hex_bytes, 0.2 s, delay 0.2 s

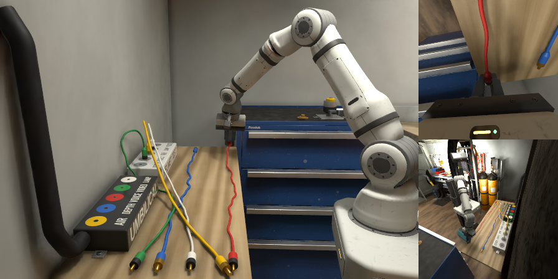R 82 335 1258, 0 92 39, -99 -5 11, 15. Camera 379, 0 25 97, 100 0 0

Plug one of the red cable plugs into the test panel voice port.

82D8F969A79997593BFF6
